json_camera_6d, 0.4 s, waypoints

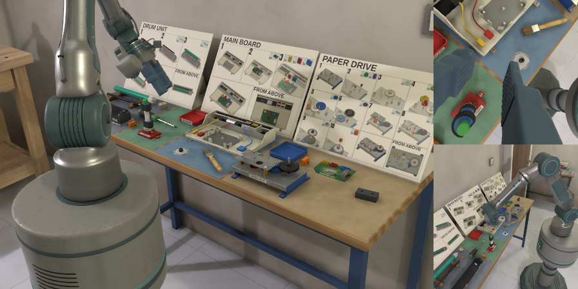R -177 -177 1589, 55 82 18, -28 38 -88, 37. Base. Camera 741, -6 -89 -46
{"arm": {"position": [-0.177, -0.177, 1.589], "rotation": [0.789, -0.431, -0.438, -0.283, 0.378, -0.882], "gripper": 0.037}, "base": [0.000, 0.000, 0.000]}

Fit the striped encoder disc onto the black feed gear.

{"arm": {"position": [-0.134, -0.128, 1.532], "rotation": [0.624, -0.709, -0.329, -0.108, 0.339, -0.935], "gripper": 0.037}, "base": [0.000, 0.000, 0.000]}
